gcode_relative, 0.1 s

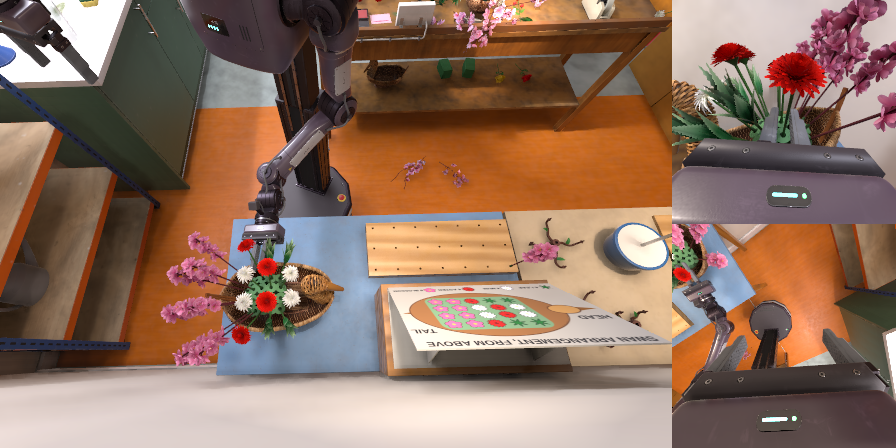R 401 -193 536, 0 0 -100, 0 -100 0, 110. L 555 200 142, 95 31 4, 31 -91 -28, 15. Base. Camera 659 493 960, -34 -16 -92, -39 92 -2

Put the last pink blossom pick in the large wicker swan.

T1 G91 G1 X0.3 Y0.1 Z-0.1
T2 G91 G1 X-13.0 Y-4.0 Z-0.9
